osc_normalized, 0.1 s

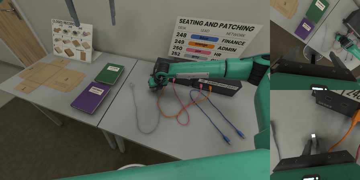R 623 -206 14, 26 2 -97, 8 -100 0, 26. L 572 70 454, 0 0 -100, 0 -100 0, 110. Base. Camera 132 -10 585, 66 -8 -75, -12 -99 0

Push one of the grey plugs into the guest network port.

[0.000, 0.000, 0.000, 0.000, 0.000, 0.000, 0.53, 0.000, 0.000, 0.000, 0.000, 0.000, 0.000, -1.00, 0.000, 0.000, 0.000]
